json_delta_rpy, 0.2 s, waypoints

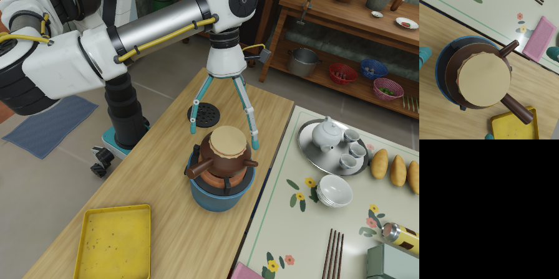R 623 -157 1079, 31 -12 -94, 2 -99 13, 175, tips 0 -96 200, 83 48 200, -83 48 200. Camera 750 -540 1539, -26 55 -80, 84 53 9

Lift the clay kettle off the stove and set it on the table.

{"arm": {"position": {"x": 4.0, "y": -5.9, "z": -43.9}, "rotation": {"roll": 2.8, "pitch": 3.7, "yaw": -4.4}}}
